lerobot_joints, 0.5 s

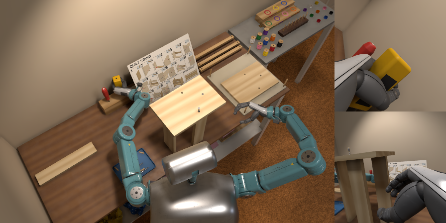R joints 16 125 -12 105 -155 -61 -51, 461 -280 1069, -21 80 -55, 84 44 32, 38, tips 15 20 124, 21 73 125, 4 73 125. L joints 112 16 -122 49 -158 83 19, 824 353 987, 96 30 0, 30 -96 0, 0, tips 17 -36 120, 21 -51 124, 5 -38 119. Torso joints 146. Base. Camera -258 111 2397, 51 -2 -86, -8 -100 -2
{"right_j1.pos": 15.9, "right_j2.pos": 124.5, "right_j3.pos": -11.8, "right_j4.pos": 104.8, "right_j5.pos": -154.5, "right_j6.pos": -61.1, "right_j7.pos": -51.3, "right_grip.pos": 40, "right_thumb_x.pos": 15.0, "right_thumb_y.pos": 20.2, "right_thumb_z.pos": 123.9, "right_index_x.pos": 21.0, "right_index_y.pos": 73.4, "right_index_z.pos": 125.4, "right_middle_x.pos": 3.9, "right_middle_y.pos": 73.3, "right_middle_z.pos": 125.0, "left_j1.pos": 111.6, "left_j2.pos": 15.5, "left_j3.pos": -121.5, "left_j4.pos": 49.0, "left_j5.pos": -158.4, "left_j6.pos": 82.7, "left_j7.pos": 19.2, "left_grip.pos": 0, "left_thumb_x.pos": 17.1, "left_thumb_y.pos": -35.9, "left_thumb_z.pos": 119.9, "left_index_x.pos": 20.9, "left_index_y.pos": -51.2, "left_index_z.pos": 123.8, "left_middle_x.pos": 5.0, "left_middle_y.pos": -38.0, "left_middle_z.pos": 119.4, "t1.pos": 146.1, "forward.pos": 0.0, "left.pos": 0.0, "turn_left.pos": 0.0}

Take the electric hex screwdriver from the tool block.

{"right_j1.pos": 16.0, "right_j2.pos": 124.5, "right_j3.pos": -11.9, "right_j4.pos": 104.9, "right_j5.pos": -154.6, "right_j6.pos": -61.1, "right_j7.pos": -51.3, "right_grip.pos": 40, "right_thumb_x.pos": 14.8, "right_thumb_y.pos": 19.6, "right_thumb_z.pos": 124.3, "right_index_x.pos": 20.5, "right_index_y.pos": 73.5, "right_index_z.pos": 125.4, "right_middle_x.pos": 4.1, "right_middle_y.pos": 73.5, "right_middle_z.pos": 125.2, "left_j1.pos": 112.8, "left_j2.pos": 15.5, "left_j3.pos": -121.7, "left_j4.pos": 50.0, "left_j5.pos": -158.6, "left_j6.pos": 83.7, "left_j7.pos": 18.5, "left_grip.pos": 0, "left_thumb_x.pos": 16.9, "left_thumb_y.pos": -56.8, "left_thumb_z.pos": 111.9, "left_index_x.pos": 18.7, "left_index_y.pos": -25.8, "left_index_z.pos": 110.5, "left_middle_x.pos": 5.0, "left_middle_y.pos": -34.0, "left_middle_z.pos": 116.4, "t1.pos": 146.3, "forward.pos": 0.0, "left.pos": 0.0, "turn_left.pos": 0.0}
